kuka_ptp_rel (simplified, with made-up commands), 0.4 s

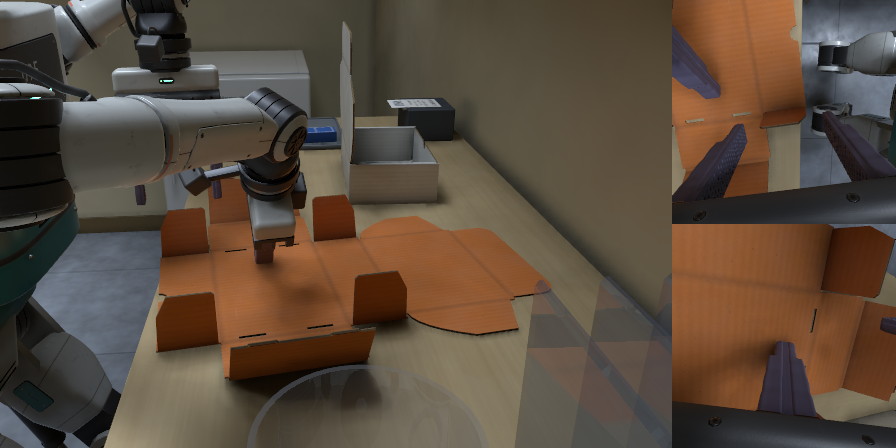R joints 100 37 -105 102 -60 55 -138, 427 -22 18, -11 52 -84, -17 83 53, 0. L joints 119 20 -96 118 -65 77 16, 312 10 98, 2 -9 -100, -98 -21 0, 90. Torso joints 273. Base. Camera 503 -768 401, 3 91 -41, 100 -3 0

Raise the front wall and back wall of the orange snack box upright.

R: PTP_REL {A1 -1.00, A2 -0.99, A3 -0.09, A4 -1.30, A5 -0.31, A6 -0.38, A7 -0.48}
L: PTP_REL {A1 -4.11, A2 -0.02, A3 -4.28, A4 1.87, A5 -6.30, A6 -3.90, A7 1.09}
